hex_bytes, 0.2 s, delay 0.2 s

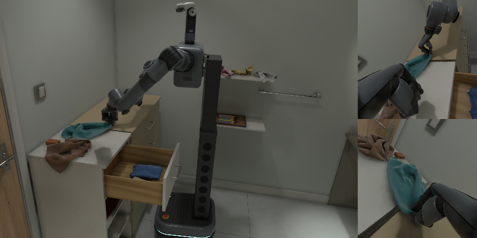R -415 745 1706, -11 99 -2, -98 -11 -14, 2, tips 16 32 125, 24 50 125, 6 51 126, -13 48 121. L -343 642 1433, 0 100 0, 64 0 -77, 0, tips 23 -44 81, 23 -47 124, 6 -44 75, -13 -40 67. Base. Camera 1735, 2 38 92, 100 -5 0

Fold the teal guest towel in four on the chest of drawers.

6DE7417E17CF7ED7FEFFF800800800800800800800800800800800800800800800800800800FFF800800800800800800800800800800800800800800800
